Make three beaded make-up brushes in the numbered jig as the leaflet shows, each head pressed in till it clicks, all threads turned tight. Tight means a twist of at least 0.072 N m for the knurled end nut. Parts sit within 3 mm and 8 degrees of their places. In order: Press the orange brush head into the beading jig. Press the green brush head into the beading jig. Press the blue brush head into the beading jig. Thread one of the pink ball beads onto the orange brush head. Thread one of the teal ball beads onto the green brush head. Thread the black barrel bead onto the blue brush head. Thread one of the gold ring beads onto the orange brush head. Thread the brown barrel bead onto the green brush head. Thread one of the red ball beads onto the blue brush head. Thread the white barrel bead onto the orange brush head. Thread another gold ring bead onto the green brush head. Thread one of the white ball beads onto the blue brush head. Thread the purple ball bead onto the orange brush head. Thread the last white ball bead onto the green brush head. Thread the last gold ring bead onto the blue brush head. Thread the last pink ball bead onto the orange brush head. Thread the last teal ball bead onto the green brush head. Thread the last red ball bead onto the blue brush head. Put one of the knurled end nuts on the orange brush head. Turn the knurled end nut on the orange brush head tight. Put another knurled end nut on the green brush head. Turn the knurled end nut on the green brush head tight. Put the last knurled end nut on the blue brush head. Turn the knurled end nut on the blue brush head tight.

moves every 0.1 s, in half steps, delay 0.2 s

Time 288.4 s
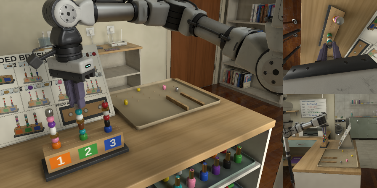C523 R453565384500600500418500557018e525511437

R498500499500614503500e503494500
R498500499500614503500
R498500499500614503500
R500500500500616503500e500506503
R500500500499616504500
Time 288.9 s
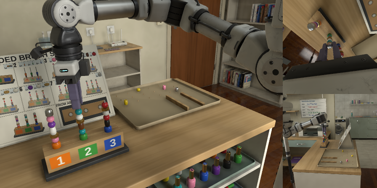C523 R453565384501600500507500600018e526507437

R500500500499614504500
R500500500500614503500e499506502
R498500499500614503500
R498500499500614503500
R500500500500614503500e500504503
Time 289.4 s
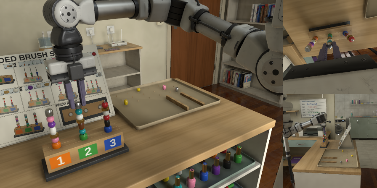C523 R453565384500600500585500553018e526507437

R500500500499614504500
R500500500499608504510
R500500500500574503509
hold
R500502500500466500500e499506502
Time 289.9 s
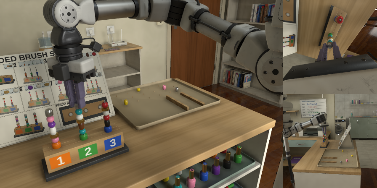C523 R453565384500600500590500456018e526507437

R499502502500416497500
R500500500500390497500e494524505
R500500500500386497500
R500500500501386498500e495522504
R500500500500386497500
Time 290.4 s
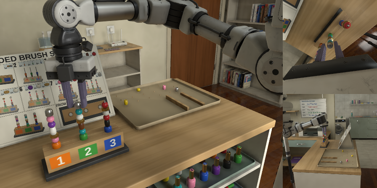C523 R453565384500600500599500490027e526509437

R500500500500384497500e495522504
R500500500500384497500
R500500500501386498500e494518501
R500500500501386498500
R500500500500386497500e494518501
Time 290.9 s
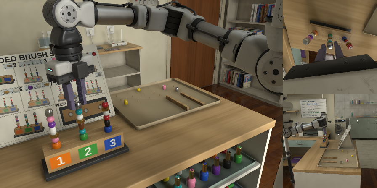C523 R453565384500600500550500587027e524516438

R500500500500386497500
R500500500500386497500e496512499
R500500500501386498500
R500500500501386498500e498502499
R500500500500386497500e503486500
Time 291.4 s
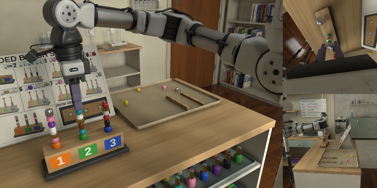C523 R453565384500600500451500587027e523521439

R500500500500386497500e503486500
R500500500501386498500
R500502500501386498500e497514500
R500500500500386497500e498504499
R500500500500384497500e503486500
